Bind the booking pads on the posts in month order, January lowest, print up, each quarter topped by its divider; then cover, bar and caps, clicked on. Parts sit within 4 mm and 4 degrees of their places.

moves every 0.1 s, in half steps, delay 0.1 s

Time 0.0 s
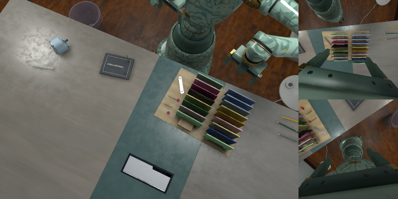C575 R517736411500600501427499569110e453679444 L582725337499600500572500431110e650692350

hold
B502498501
B506491505
B512482510
B517475514
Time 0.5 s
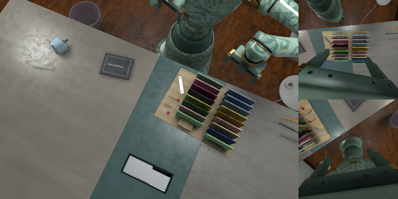C575 R514736411500600501426499567110e448679443 L580725337499600500573501432110e647692352

B522469517
B525464520
R500500500 L500500500 B527461521
B527462521
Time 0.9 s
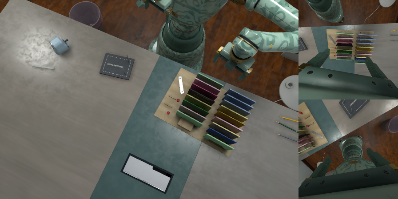C575 R498736410500600501423499563110e432679439 L568725341499600500577500436110e635692359

B526464520
B522469518
B518475514
B513482510
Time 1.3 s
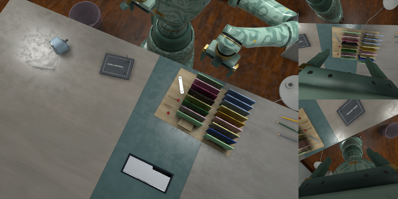C575 R484736409500600501419500559110e416679434 L558725343500600500580500441110e624692365

B506491505
hold
hold
R475492502496504491500 L504500501500500500460 B500500500
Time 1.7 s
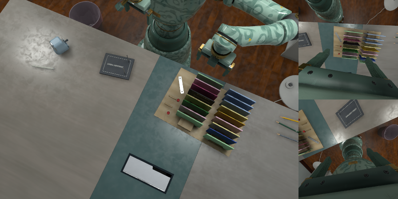C575 R482736409500600501419499558110e414679433 L557725344499600500581500441110e622692366

R438484502492508480500 L498500501500500500460
R411478502492510471500 L493498503500500500460
R405474502491510467500 L498496501500500500460
R403472502490512465500 L504498501500500500460
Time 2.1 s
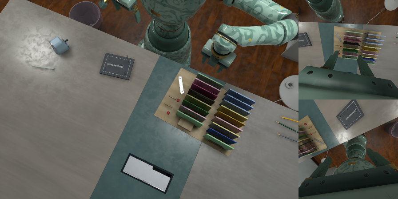C575 R465732409519598494425519563110e396685454 L556725344499600500581501441030e622692366

R401472501489512467500
R397470502489512467500
R397470502489512467500
R401470501489514467500 L500500500
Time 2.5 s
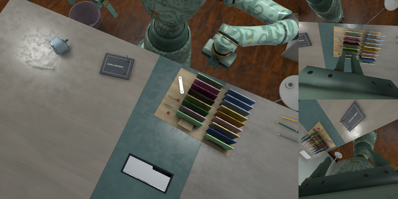C575 R444726409543589484439542567110e387693481 L556724344499600500581501441019e622692366

R410472499491512469500
R428478500493508476500
R449486500496506483500
R475492500498504491500
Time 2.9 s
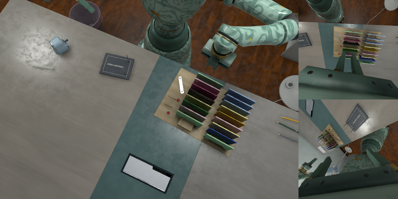C575 R427721409558577475454557568110e387697492 L556725344499600500581500441019e622692366

hold
hold
hold
hold
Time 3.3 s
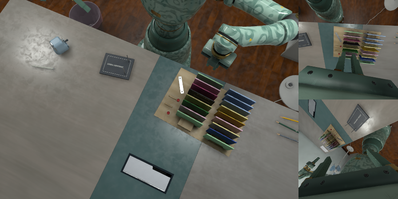C575 R427721409558577475454557568110e387697493 L556725344499600500581500441019e622692366

hold
L498502500500498502500
L493504496499496504500
L490506491497494505500
L486506489496492509500
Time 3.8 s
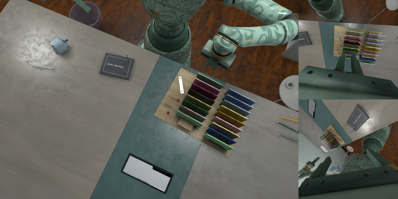C575 R427721409558577475454557568110e387697492 L555725343497600499583502444019e622692366

L483508486497490514500
L480510481494488515500
L477512474492488517500
L472512469489488520500
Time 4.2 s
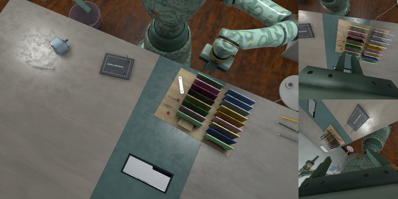C575 R427721409558577475454557568110e387697492 L550728338487599494586509450019e622694367

L470510462489486522500
L470508454484486525500
L468506445479488528500
L469500439477488529500
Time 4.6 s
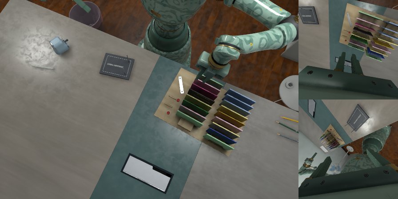C575 R427721409558577475454557568110e387697492 L543730327468592479588521458019e623697368

L470496433472488530500
L472490428466490529500
L477482425462494530500
L481472422456496531500
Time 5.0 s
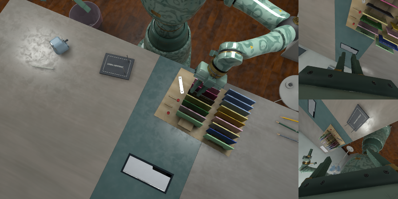C575 R427721409558577475454557568110e387697492 L537728313453579459586529458019e625701370

L487464423452498530500e512520517
L492456428447502526500e514516520
L496450439442506521500e515516522
L499442451438510518500e513518522
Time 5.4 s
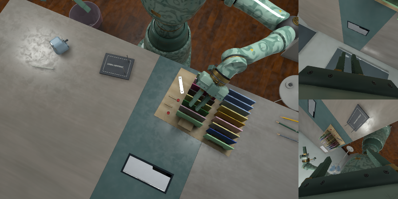C575 R427721409558577475454557568110e387697492 L535719298440548436580526446019e627705373

L500438467433516513500e515518524
L495434486422524500500e511516521
L480426508403534477500
L466424529388538459500
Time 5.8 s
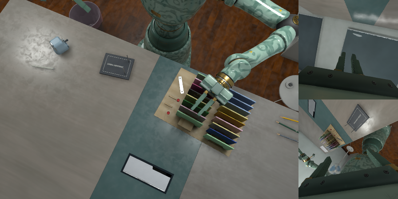C575 R427721409558577475454557568110e387697492 L533705294428509432567487427019e629707377

L458434550380538451500
L456450564378536451500
L466468566380534453500
L488486553380528453500e500492498
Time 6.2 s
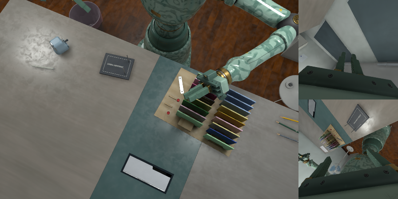C575 R427721409558577475454557568110e387697492 L525694306411487456532413462019e629706376

L510504537381524454500
L524522528386522453500
R500498500 L533538524392524454500
L540554522400526454500
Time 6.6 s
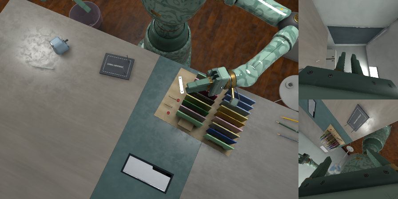C575 R427721409558577475454557568110e387697492 L529698313402493483499409541019e630705377

L547566519406530453500e505486503
L556574517414532453500
L562576515427534454500
L569574512436536456500
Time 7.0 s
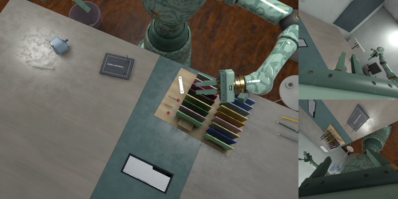C575 R427721409558577475454557568110e387697492 L540714317403523501490455589019e631703379

L575572512446538459500
L582568511451538462500
L584562511461538464500
L584554511469536466500
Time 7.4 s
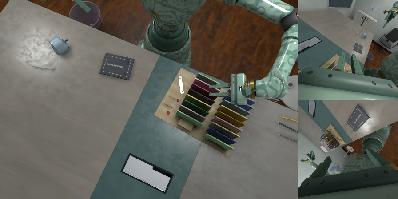C575 R427721409558577475454557568110e387697492 L560730319417554514512493599019e631702379

L580544511476534470500
L577536512482530473500
L571528513487528478500
L567522514490524481500
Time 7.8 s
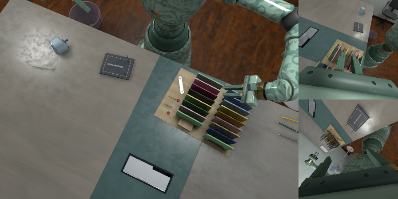C575 R427721409558577475454557568110e387697492 L574738322431569521531502595019e632701380

L559516512493522484500
L551512510495518486500
L541508508496514489500
L535506508498512489500
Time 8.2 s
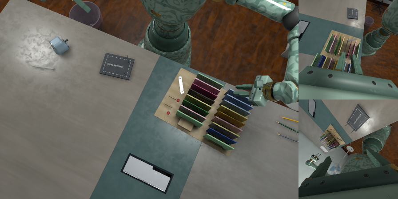C575 R427721409558577475454557568110e387697492 L585741324441576527544502590019e632700380

L527504508500510492500
L518502504501506496500
L512500503500504498500
hold
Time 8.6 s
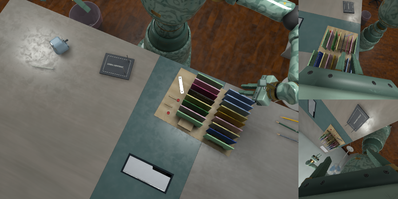C575 R427721409558577475454557568110e387697492 L590741325446579530548500588019e632699380

hold
hold
R500504500 L500504500
R500514500e499522498 L500514500e498496500
R500528500e495544495 L500528500e499500498
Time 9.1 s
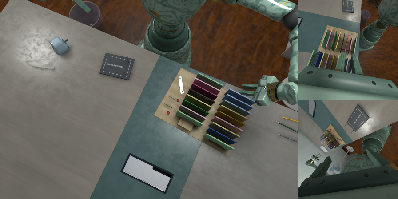C575 R427722409558577475454557568110e387699492 L590743325446579530549500587019e632698380

R498540500e494556492 L500540500500500498500e497510497
R498550500e493558494 L498548500e495514497
R500552500e493558494 L498550500e495518497
R500544500e493554494 L500544500e495522497
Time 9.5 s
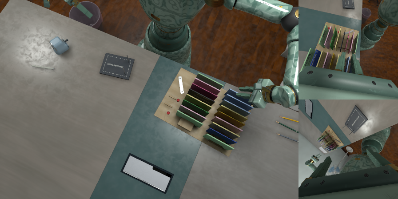C575 R426733409558577475454557568110e385711491 L590753324447579530549499587019e630701379

R500540500e493550494 L502540500e494522499
R500540500e491550494 L501540502e494522499
R500544500e491554494 L500544500e493524496
R500544500502500499500e491552494 L500542500e491524496
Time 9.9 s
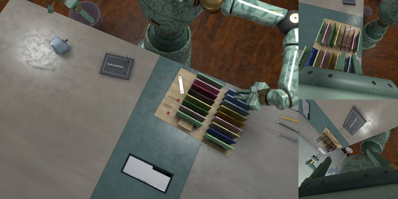C575 R426742408558577475454557568110e384722490 L590762324447579530549499587019e629706378

R501544502e491554494 L500544500e491522496
R501544502500500500500e493554496 L500542502e491520496
R500542502e492550498 L501540502e491518496
R500538502e493548496 L502538500e489518495
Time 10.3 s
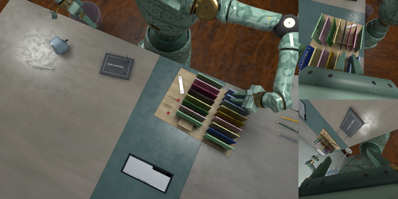C575 R426753409558577475454556569110e382734489 L590773324447579530549500587019e627711378

R501536502e491548494 L502538500e487516495
R502532500e492548492 L501532502e486514497
R501522502e492544492 L501522504e486510499
R503510503498500501500e495528495 L501510502e490498500
